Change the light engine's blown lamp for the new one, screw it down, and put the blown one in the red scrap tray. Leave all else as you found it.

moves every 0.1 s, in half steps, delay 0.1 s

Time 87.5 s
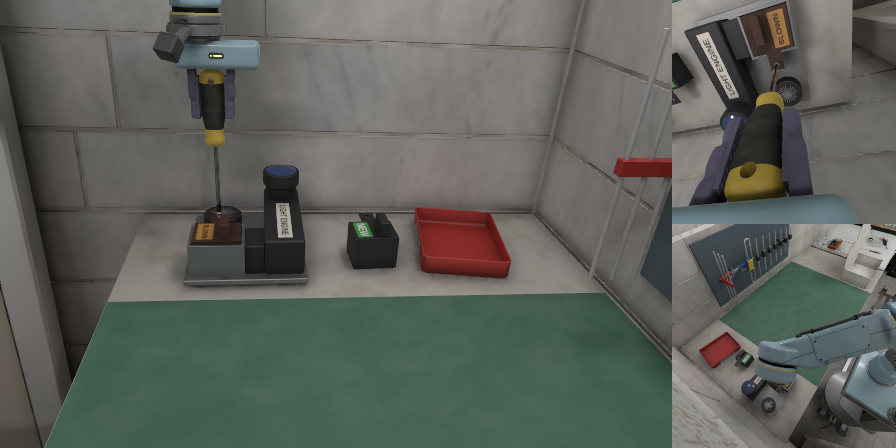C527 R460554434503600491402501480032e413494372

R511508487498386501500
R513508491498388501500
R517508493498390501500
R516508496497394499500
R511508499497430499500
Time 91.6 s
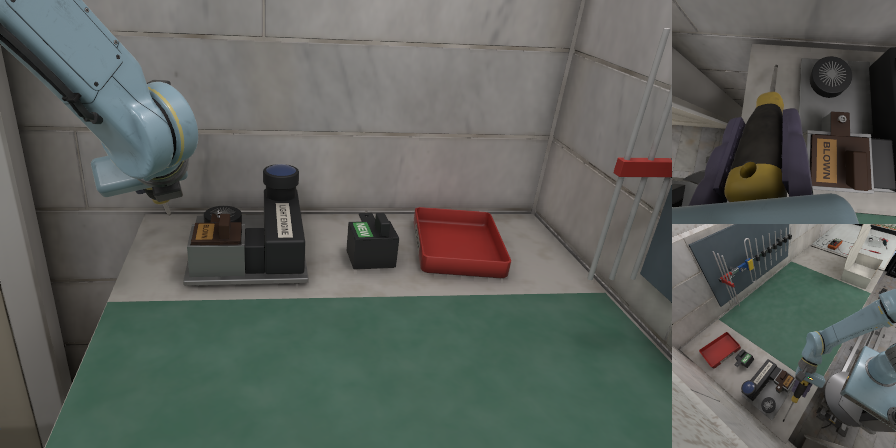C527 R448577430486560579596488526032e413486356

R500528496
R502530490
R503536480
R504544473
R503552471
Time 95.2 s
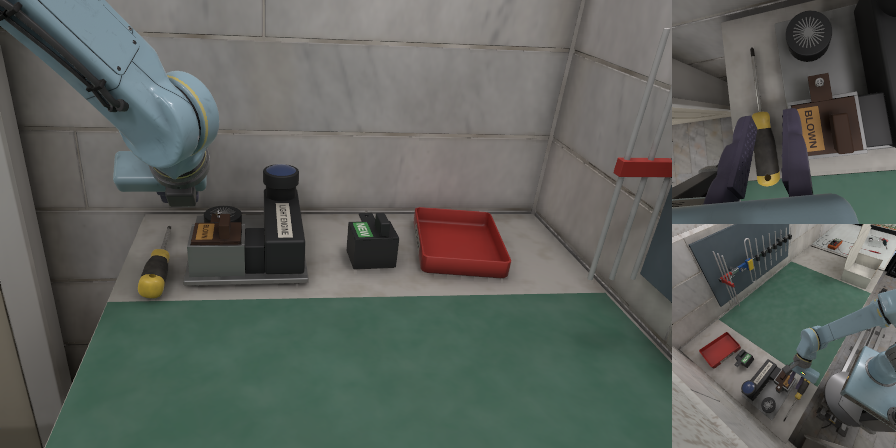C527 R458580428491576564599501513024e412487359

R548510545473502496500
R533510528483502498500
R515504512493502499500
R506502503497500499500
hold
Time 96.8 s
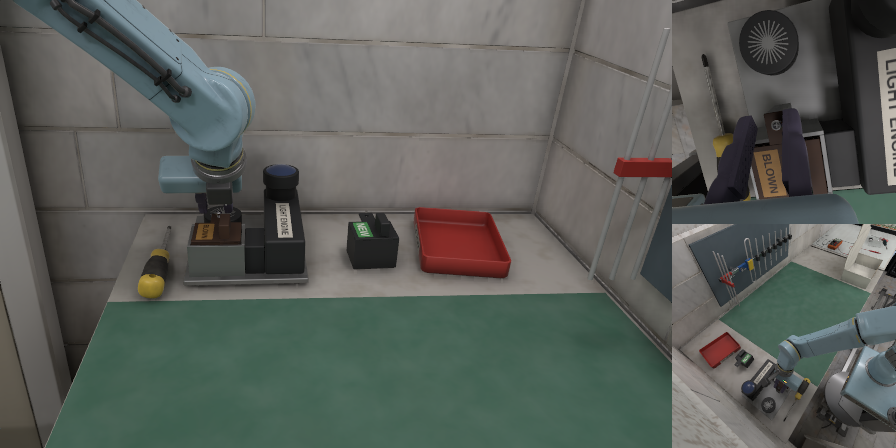C527 R466589437494587550599500512024e416496374

hold
hold
R500500500500500500483
hold
hold
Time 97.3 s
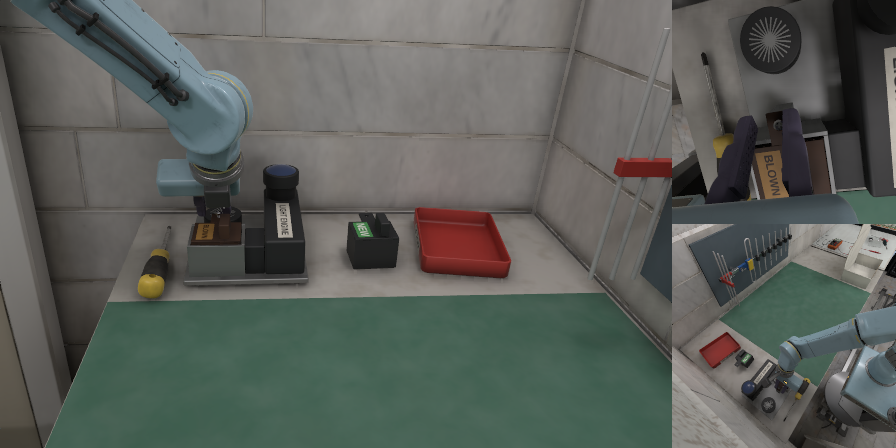C527 R465589437494587550599500513020e416496374

hold
hold
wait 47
R500490500
R500478500
R502466499500502500500
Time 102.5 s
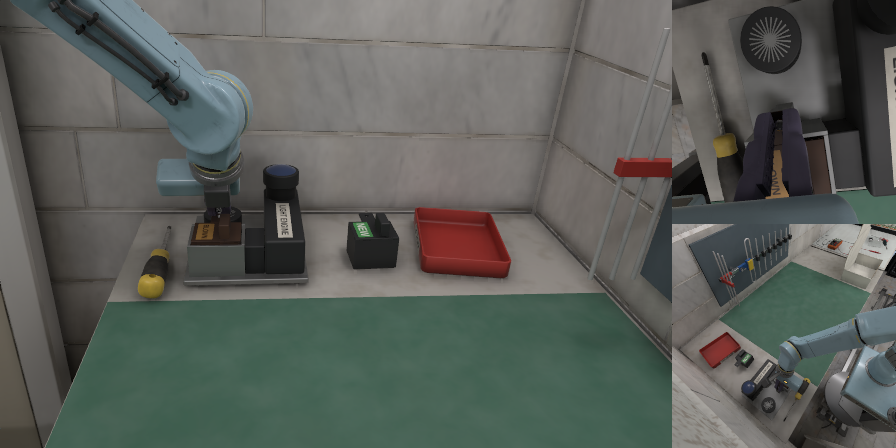C527 R465589437494587550599500512008e415495374

R508464503500504500500
R525470505500510500500
R548480509498518501500
R575490513498530501500
R597498517497538499500
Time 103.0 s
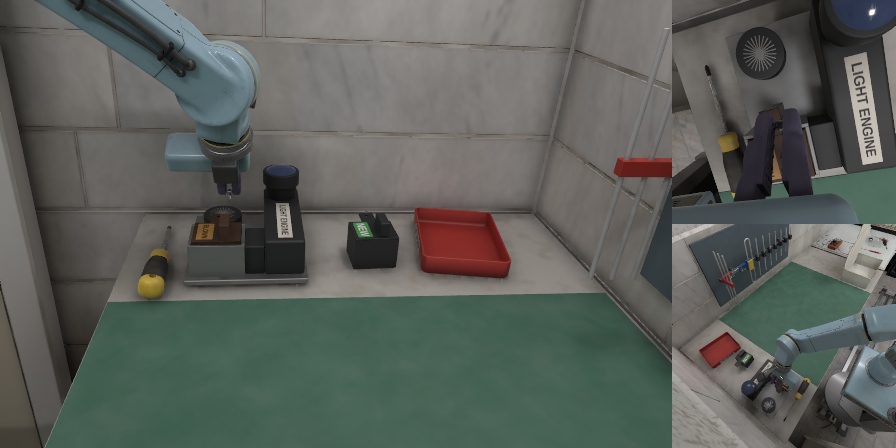C527 R471581438498587549600500505008e414495373

R607502518497542499500
R610500519499544498500
R604500517502542499500
R594506516502538499500
R579516513504532498500
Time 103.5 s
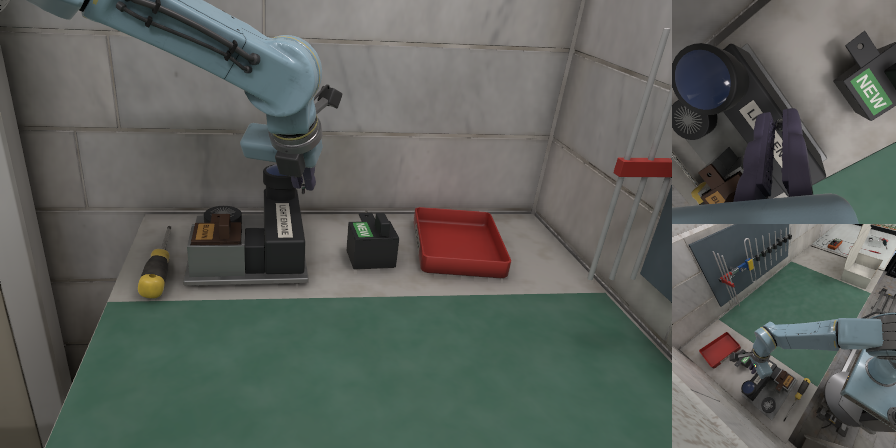C527 R498580443516588545594500467008e423507385

R560522511503526496500
R542520507503520496500e513536525
R528516506502514499500
R513508502
hold
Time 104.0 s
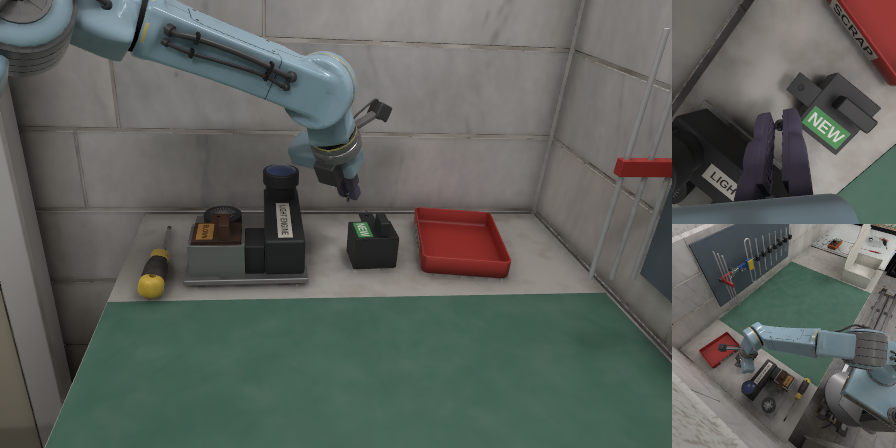C527 R513585446526587542584500446008e428519392

hold
hold
R508506503
R519512506
R527518508
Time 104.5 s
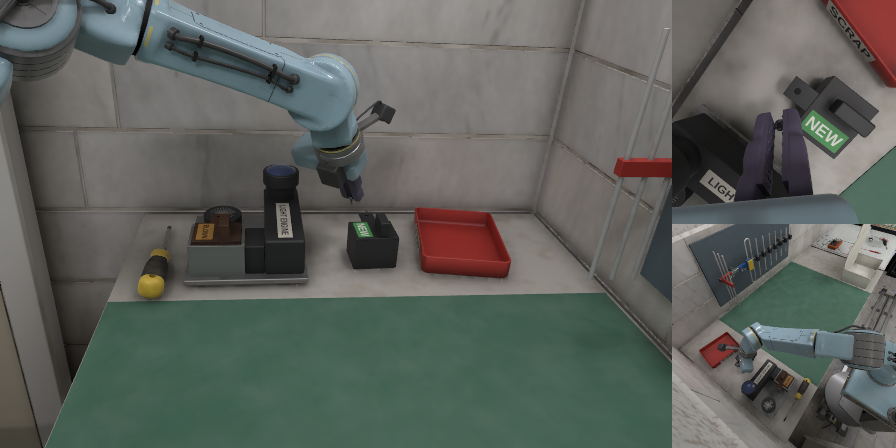C527 R515586446527587542584500446008e429520392

R530516509
R522516507
R511514503
R505512502
R503512501
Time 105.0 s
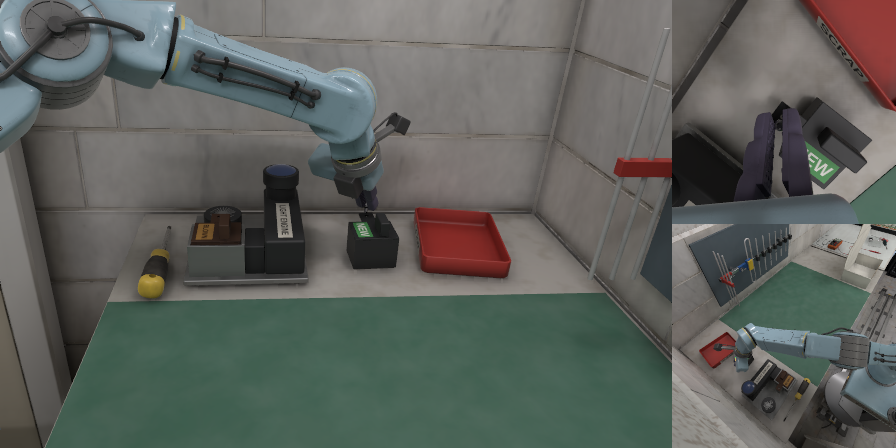C527 R520590448527587542584500446008e435526393

R500510500
R498508501
hold
hold
R500500500
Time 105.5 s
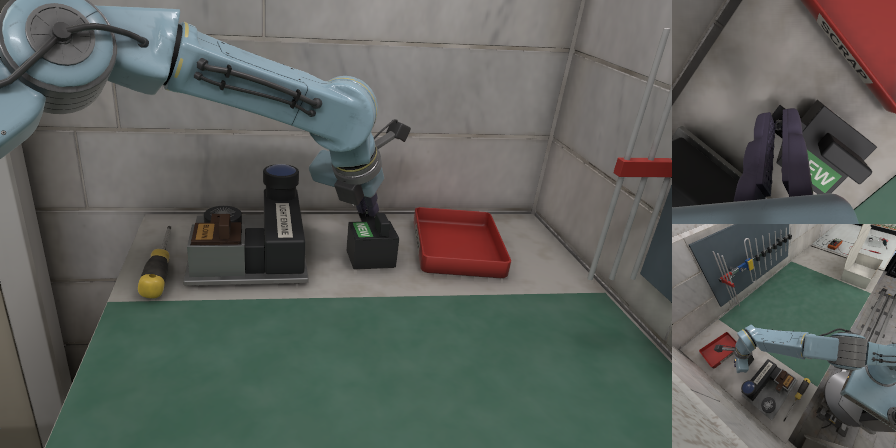C527 R521592448527587542584500446008e435527394

hold
R500500500500500500510
hold
hold
hold
hold
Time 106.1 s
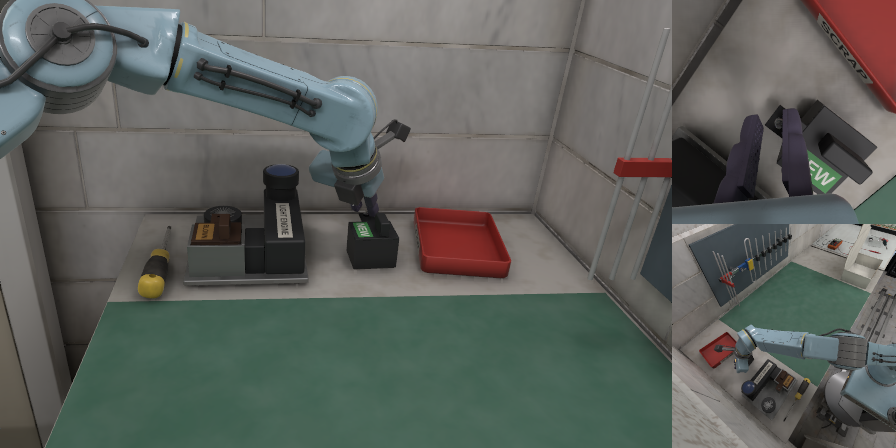C527 R521592448527587542584500446019e435527394

R502490499
R503474496502496499512
R495450494506488499500
R479438491511482499500
R452454478515474499500
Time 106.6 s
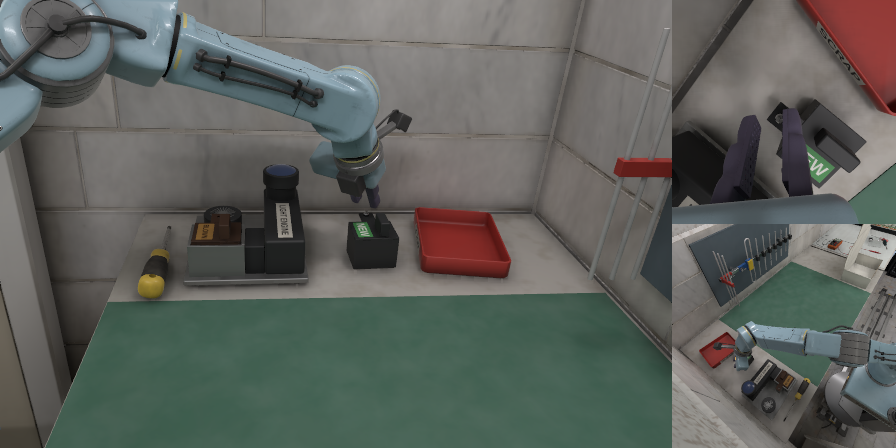C527 R520587448525586545586501449025e435524391

R426480467518468500500
R407494461520464499500
R396500457521462498500e480426423
R392502453525462496500e484438423
R390502454527462495500e488448425
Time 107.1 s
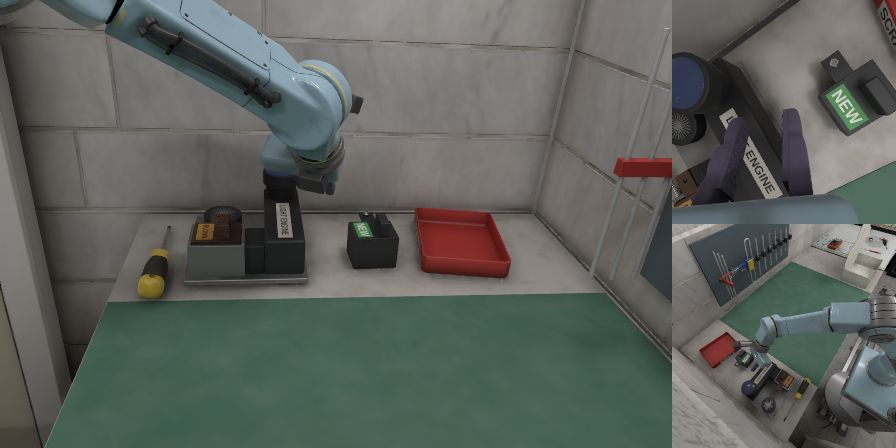C527 R500580439511576564597505478031e430503374

R398500457526464493500e491460437
R410500462524468494500
R432500470519476497500
R458500479511484499500
R478502489506492499500
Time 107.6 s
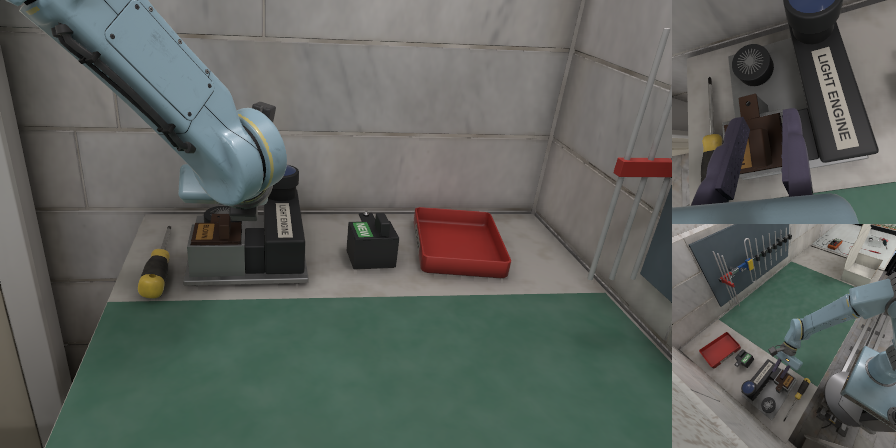C527 R475580428493559580600501508031e427493358

R492500497
hold
R500500500
hold
R499508498
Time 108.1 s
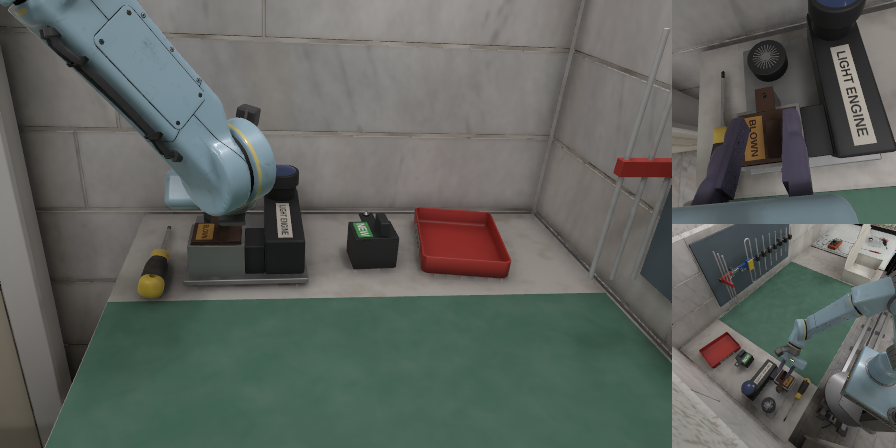C527 R472580426490557582599500512031e427492357

R496518497
R495528498
R496532500
R496528500498498501500
R495516498
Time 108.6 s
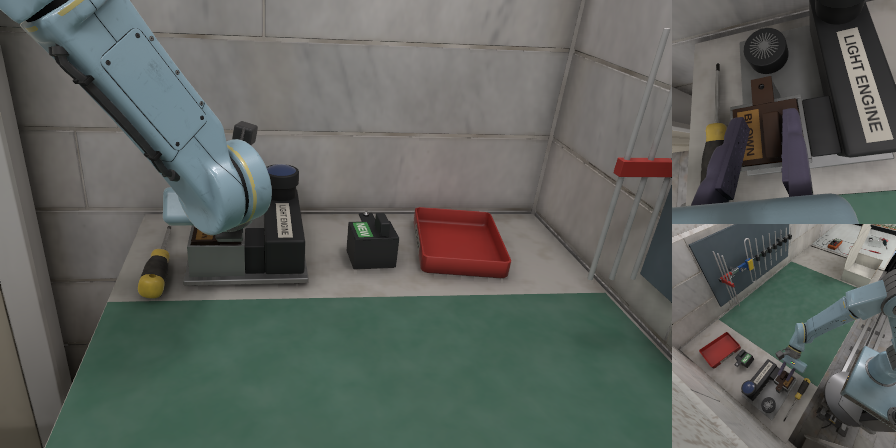C527 R471586426490557582599500512031e430494358

R495508498
hold
hold
R498498501500500500470
hold
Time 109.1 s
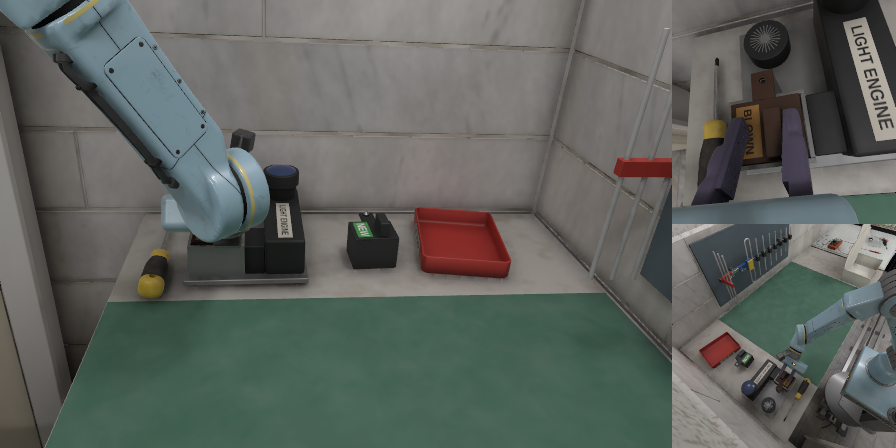C527 R470588426489557581599501512030e431495359

R500500500
hold
hold
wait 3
R500488500
R500474500
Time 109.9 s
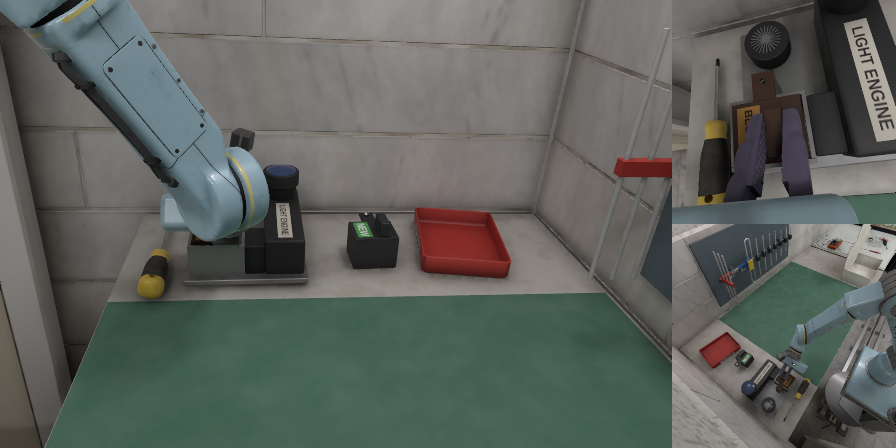C527 R470587426489557581599501512014e431495359

R500454500
R500440500
R500434500
R505438502500502500500
R537456505500510500500
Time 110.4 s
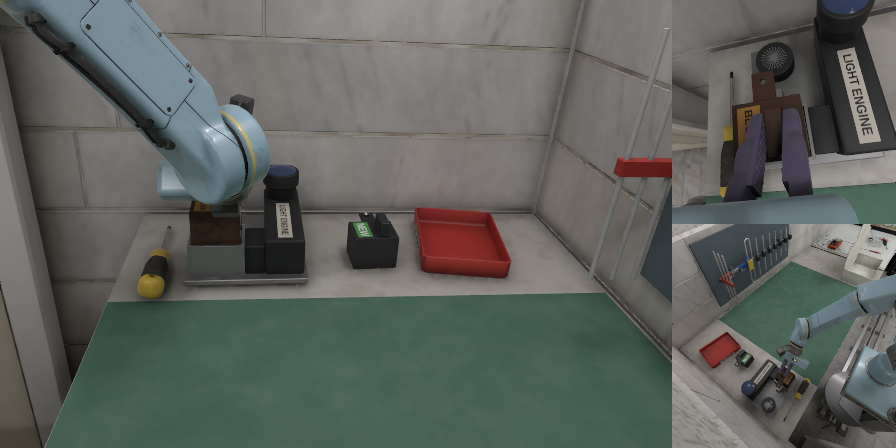C527 R470575426489557581599501513014e424490355

R570474513500518500500
R600490518497526499500
R614496519497530499500
R618500522497532499500
R621502520497532499500
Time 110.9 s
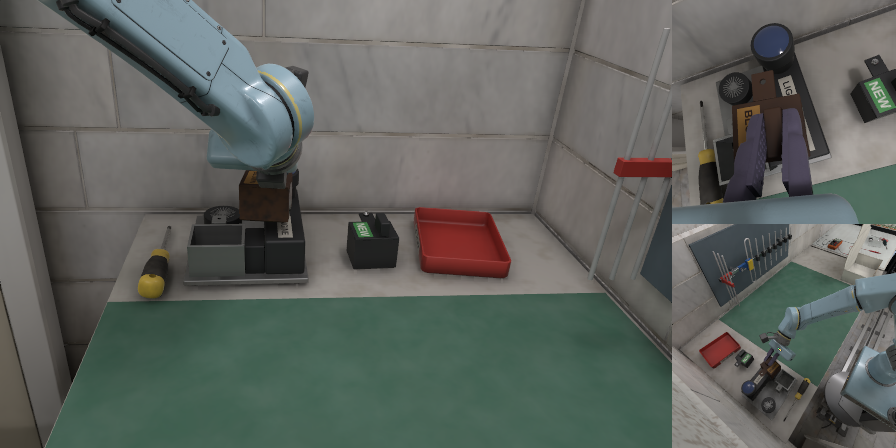C527 R490568430504559581600501494014e428493358

R621500520499534498500
R621500520502534499500
R618498519502532499500
R621498520504532498500e543568547
R619498521504532498500e545576546
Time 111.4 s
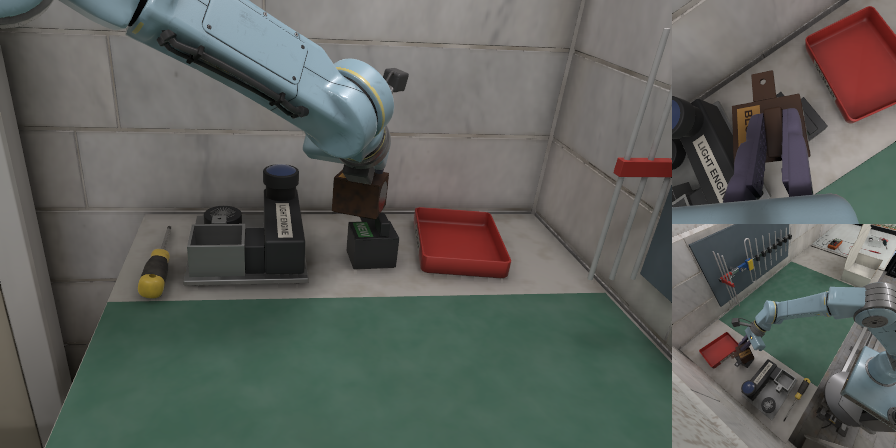C527 R523569435528560575594500465014e439506368

R618500522503532496500
R606506517503528496500
R587518515504522498500
R562534510502512499500
R541548505
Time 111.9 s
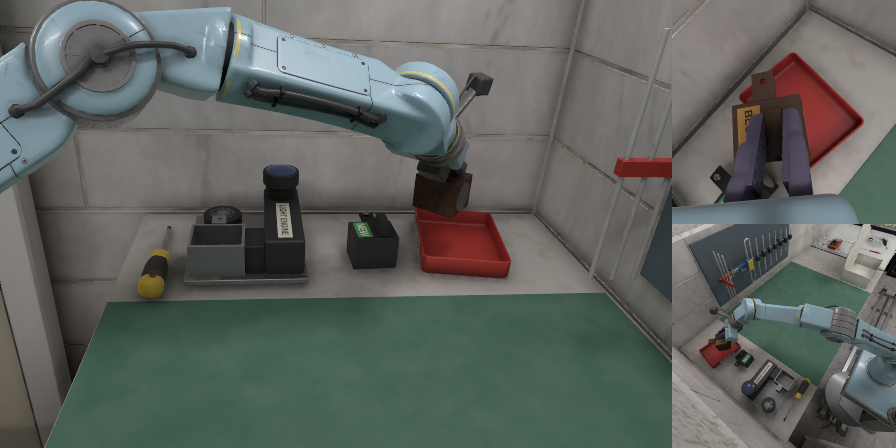C527 R552570441548558566581500441014e452529378

R524546503502502499500
R514532501
R507514501
R502504499
hold
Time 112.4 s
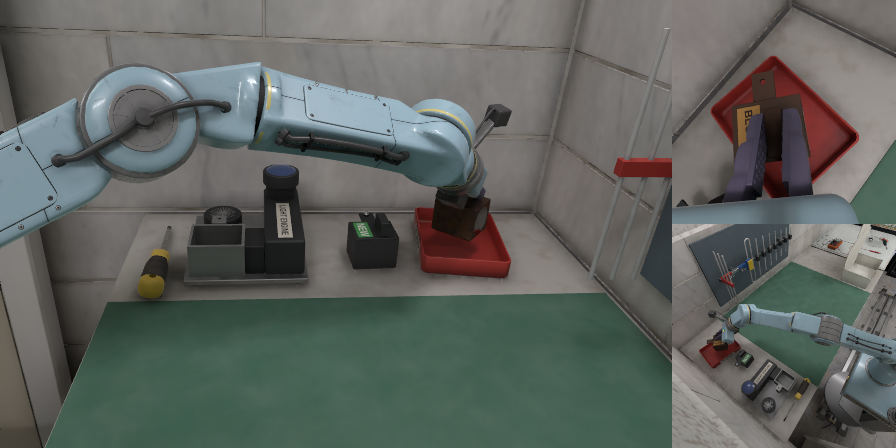C527 R559580442550557565579500439014e458540379

hold
R500506500
R499516498
R498530496
R495536496500500500500
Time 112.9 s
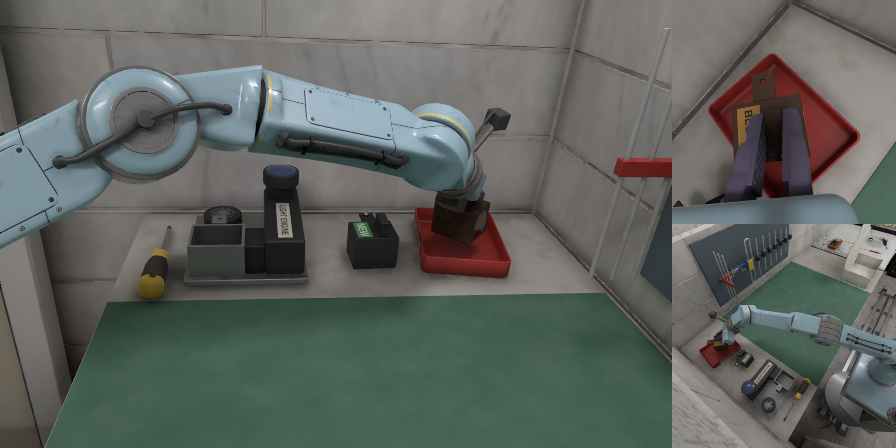C527 R559582441550557565580500439014e459540379

R498532496
R499524498
R499518498
R499512498
R500506500
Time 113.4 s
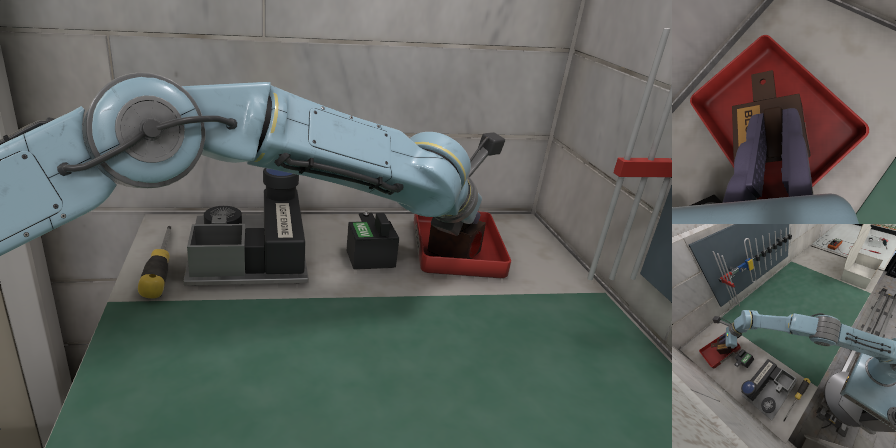C527 R558590441550557565580500439014e459541379

R500506500
hold
hold
R500502500
R500500500497500499516
hold
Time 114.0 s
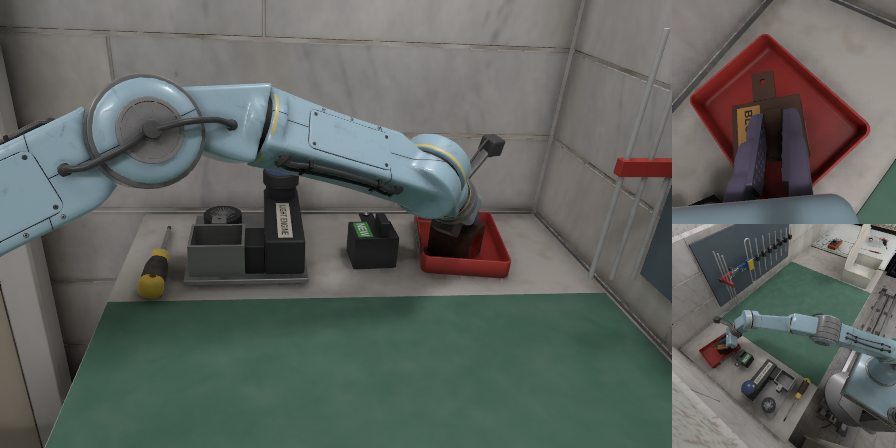C527 R558590441549557565580501439014e459541378

hold
hold
R500498500
R504492498500498500500
R505480497500496500500
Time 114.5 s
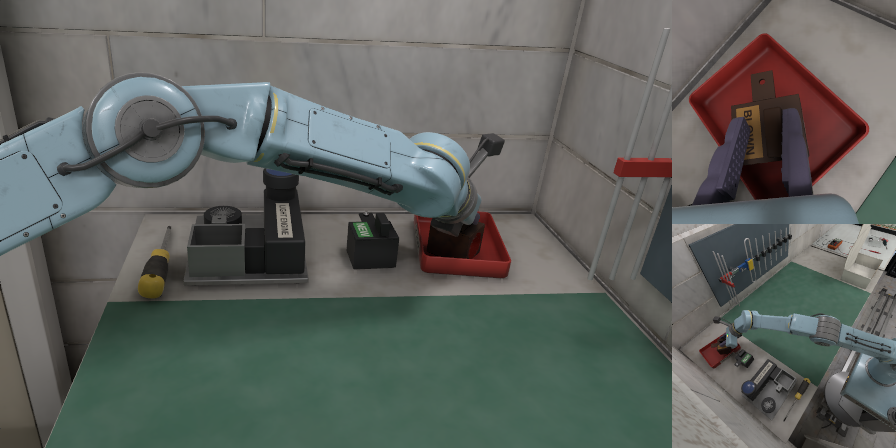C527 R558589441550558565580500440030e459541379

R498462496498488501500
R487448500496476502500
R466456500498466501500
R447480498498460501500
R433492497499454503500
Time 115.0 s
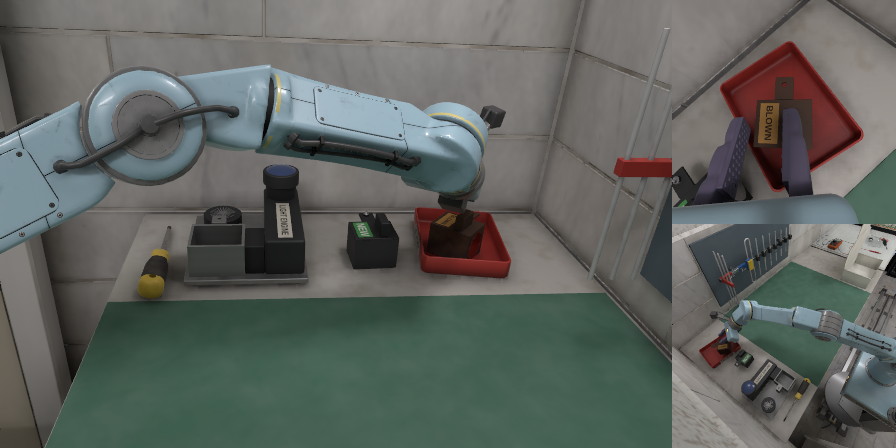C527 R554580440535559573590499457030e461539375

R430500496499454503500
R430506496499454503500
R430510496501456502500e498488492
R436516498503458501500e501494493
R443520499503462501500
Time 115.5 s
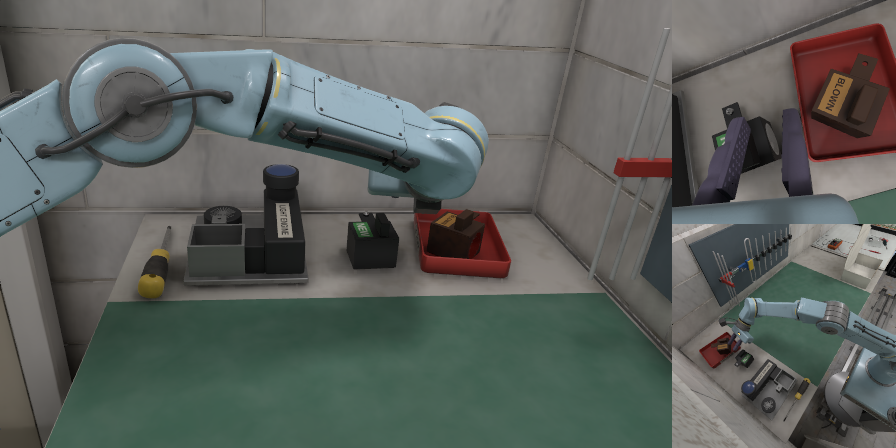C527 R535580439502559581600500497030e460532370

R460518496503472501500
R476512497503482501500
R488506499
hold
R498502501
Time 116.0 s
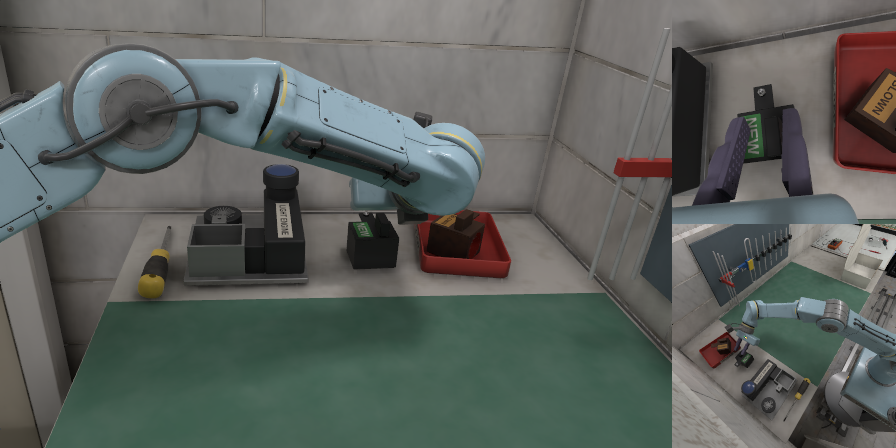C527 R527583438487557581599500516030e461532368

hold
hold
hold
R498510501
R496522500
R494530501
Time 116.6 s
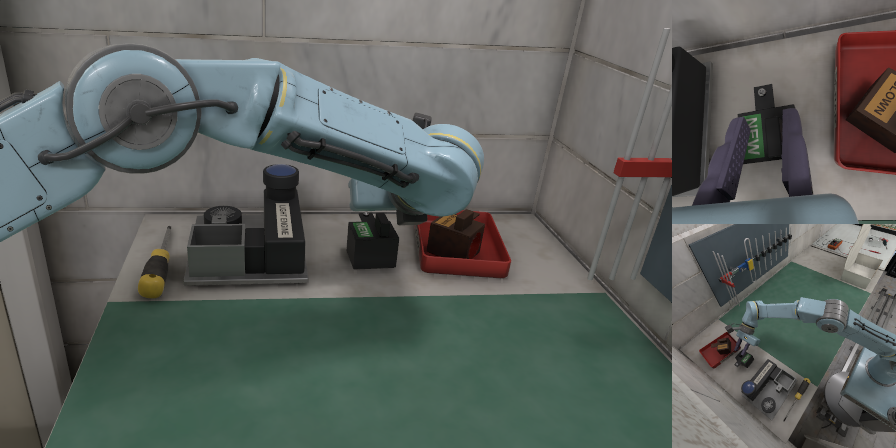C527 R527584438487557581599500516030e461532368

R496530500
R495522498
R494512497
hold
hold
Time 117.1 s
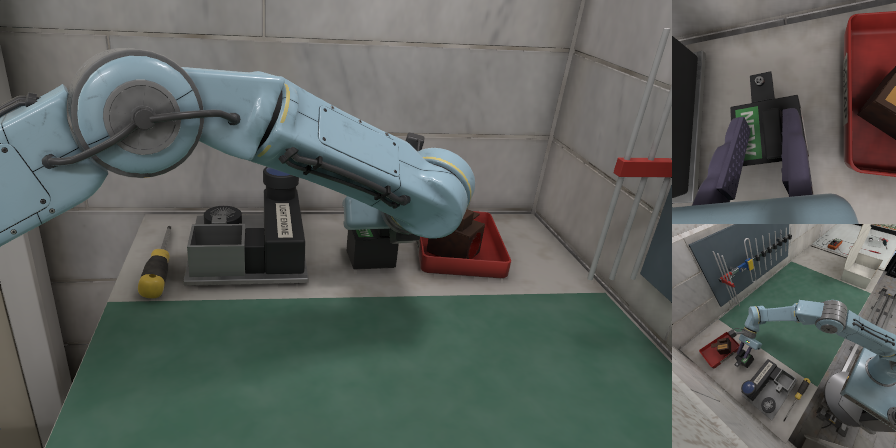C527 R525590438487557581599500516030e461533369

hold
R500500500498500501470
hold
hold
hold
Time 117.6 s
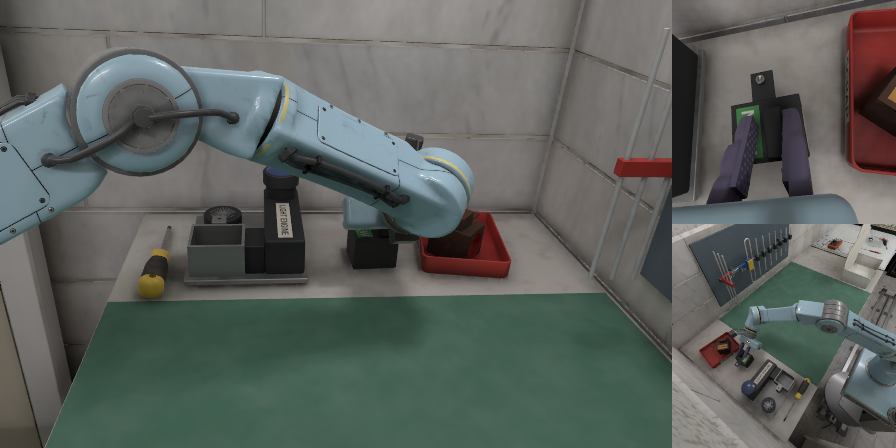C527 R525590438487558581599500516016e461533369

hold
hold
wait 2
R500490500
R500474500
R498450501
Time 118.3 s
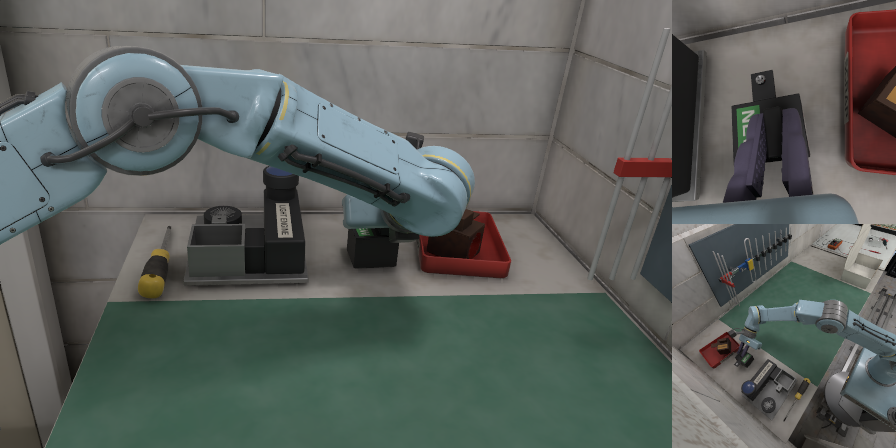C527 R525589438487558581599500516014e461532369

R498432501
R496422500
R487422498
R459444490
R428470484502502499500
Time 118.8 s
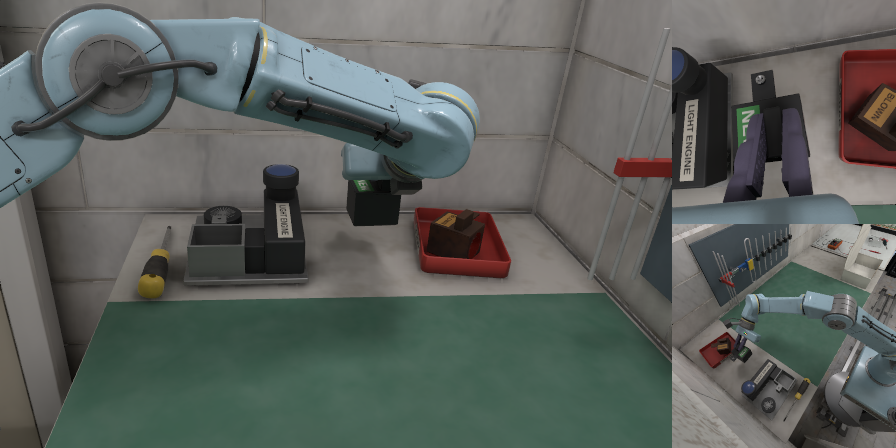C527 R523571438487558581599500516014e457525367

R408486480
R398494477500502500500e425418486
R395498476
R393500477499502503500
R398500477499502503500
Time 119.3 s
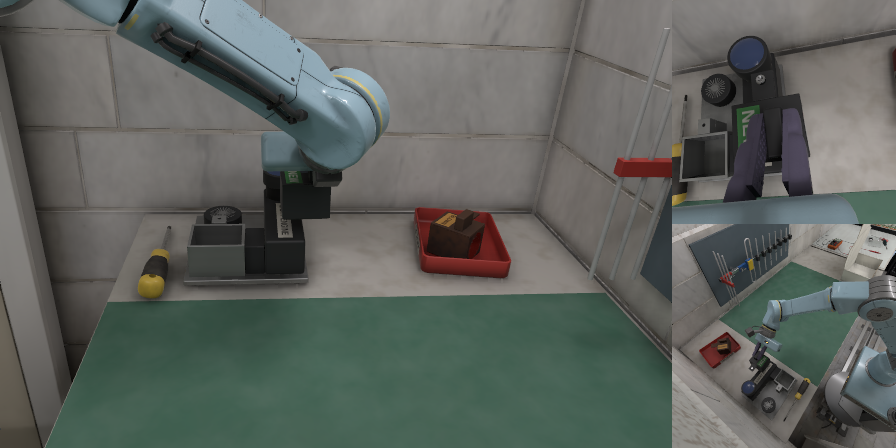C527 R496568432489557581599499514014e438502362

R398500479
R411504481500502500500
R428510484
R451512488
R469512493
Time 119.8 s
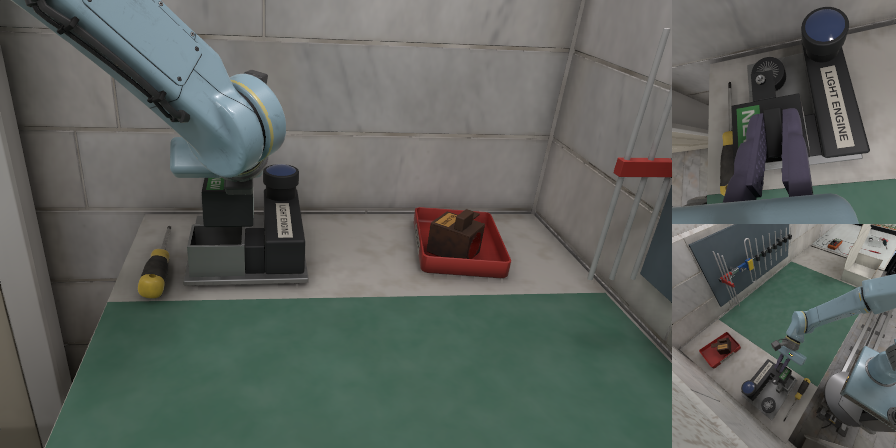C527 R473570426490557581599500512014e423490355

R486508499
hold
hold
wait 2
R500506500
R500512500501500502500
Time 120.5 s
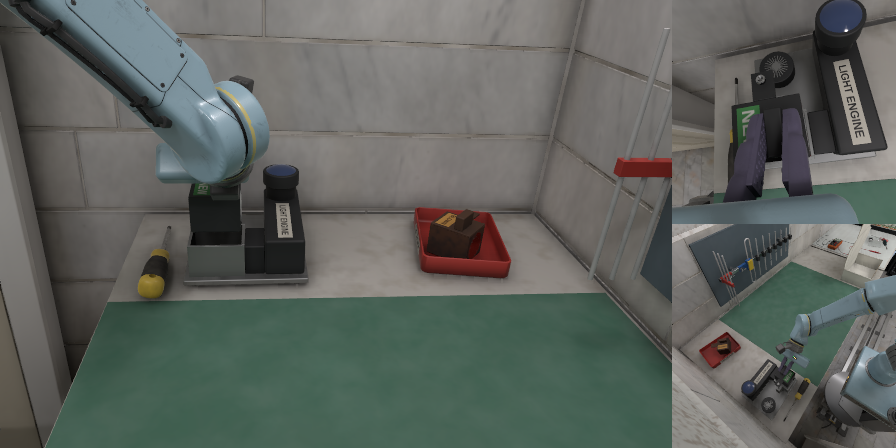C527 R470571426490557581599500512014e421489355

R500514500
R499512498
R499512498
R500512500
R500510500
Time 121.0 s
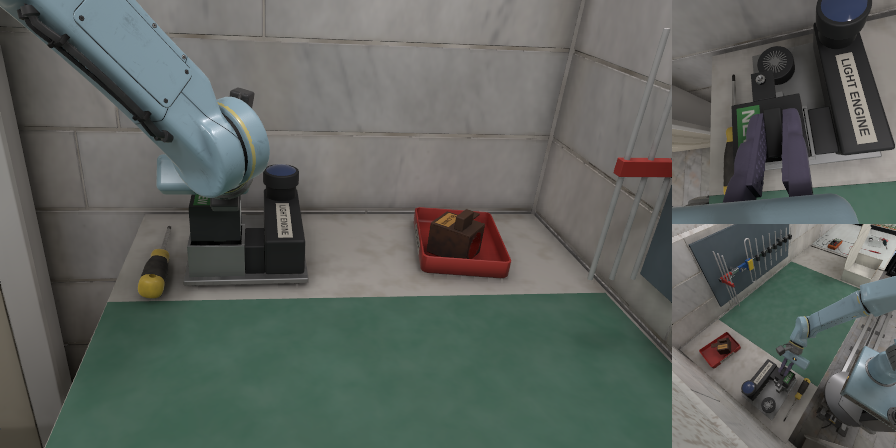C527 R470575426490557581599501512014e423490356

R500508500
hold
hold
hold
R500506500
R500516500
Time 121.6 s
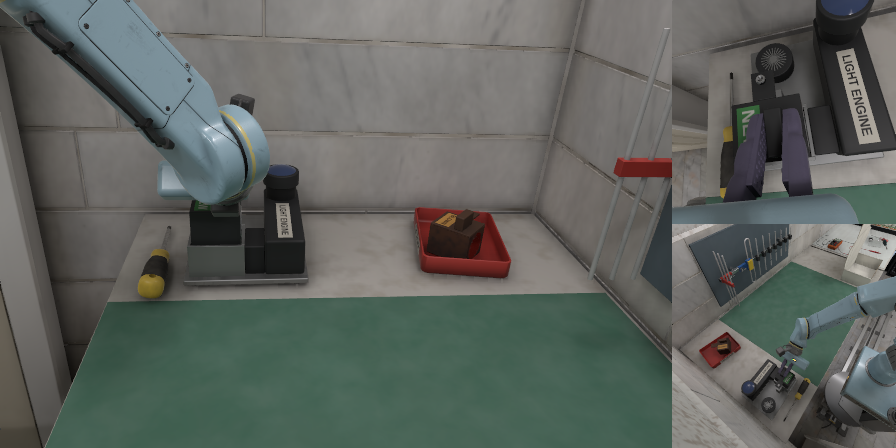C527 R470577426490557581599501512014e424491356

R501526497
R501528497
R502526499
R500520500
hold
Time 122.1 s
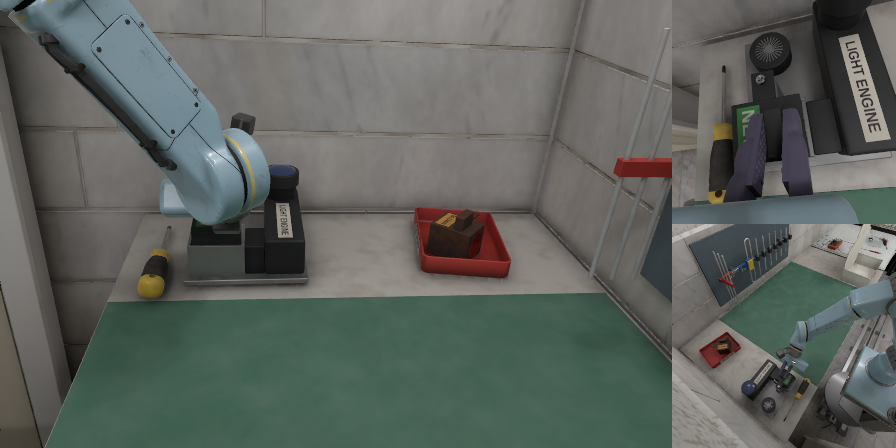C527 R470583426490557581599501512014e427493359

hold
R500500500
hold
hold
R499500498
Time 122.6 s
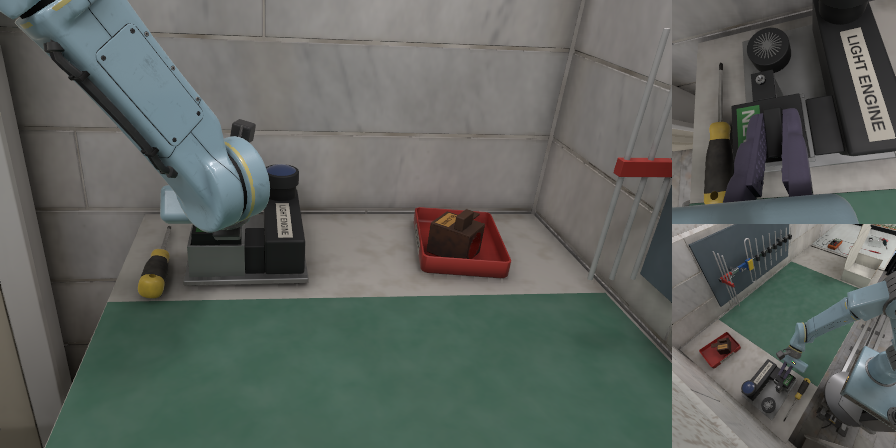C527 R470585426490557581599501512014e428494359

R499504498
R500506500
R500508500
hold
hold
